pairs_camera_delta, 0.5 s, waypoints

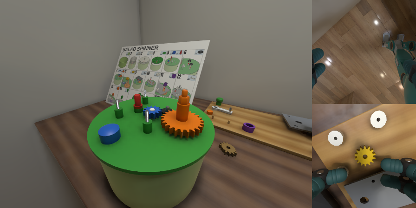R 444 63 223, -2 91 41, -53 -35 77, 41, tips 0 -30 130, 12 28 131, -12 29 130. L -437 -50 -102, -1 91 42, 97 -9 22, 112, tips 0 65 146, 12 -64 147, -12 -64 147. Base. Head -14 24. Camera 215, 0 -91 -41

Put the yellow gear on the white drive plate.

R: position x=-1 y=+12 z=+6 rotation rx=+0.5 ry=+0.6 rz=+0.1 grip=+1 thumb thumb_x=+0 thumb_y=-1 thumb_z=+1 index index_x=+0 index_y=+1 index_z=+0 middle middle_x=+0 middle_y=+0 middle_z=+0 | L: position x=+0 y=+0 z=+0 thumb thumb_x=+0 thumb_y=+1 thumb_z=+0 index index_x=+0 index_y=+0 index_z=+0 middle middle_x=+0 middle_y=+0 middle_z=+0 | base forward=+0 left=+0 turn_left=+0.0
